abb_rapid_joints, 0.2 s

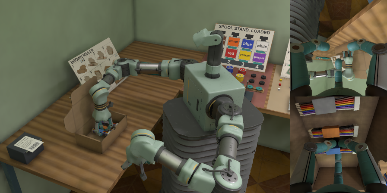R joints 85 34 -87 95 -130 110 98, 524 -163 827, 0 0 -100, -31 95 0, 16, tips 0 -15 144, 9 2 144, -21 11 146. L joints 91 64 -77 110 -88 92 49, 436 222 970, -1 -57 -82, 87 40 -29, 45, tips 0 31 133, 27 -15 132, -26 -15 133. Torso joints 266. Base. Camera 607 1079 1817, -20 -82 -54, -97 25 -1
T_ROB_R: MoveAbsJ [85.1,33.5,-87.0,95.0,-129.8,110.2,97.5], vmax, fine, tool0;
T_ROB_R: g_MoveTo 16.2;
T_ROB_R: Set_thumb [0.0,-14.8,143.9];
T_ROB_R: Set_index [9.2,2.1,144.4];
T_ROB_R: Set_middle [-21.4,10.7,146.3];
T_ROB_L: MoveAbsJ [91.1,64.3,-77.0,110.2,-88.1,92.1,48.7], vmax, fine, tool0;
T_ROB_L: g_MoveTo 45.0;
T_ROB_L: Set_thumb [0.0,30.5,132.9];
T_ROB_L: Set_index [26.6,-15.1,132.3];
T_ROB_L: Set_middle [-26.3,-15.0,132.5];
Set_torso [265.9];
Set_base [0.0,0.0,0.0];

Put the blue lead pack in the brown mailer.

T_ROB_R: MoveAbsJ [84.2,36.2,-86.9,98.5,-130.3,109.6,98.5], vmax, fine, tool0;
T_ROB_R: g_MoveTo 1.2;
T_ROB_R: Set_thumb [-1.0,-14.8,143.9];
T_ROB_R: Set_index [-2.8,2.6,139.4];
T_ROB_R: Set_middle [-2.0,3.7,136.8];
T_ROB_L: g_MoveTo 45.1;
T_ROB_L: Set_thumb [0.0,31.3,133.0];
T_ROB_L: Set_index [26.4,-14.9,132.2];
T_ROB_L: Set_middle [-26.9,-15.2,132.0];
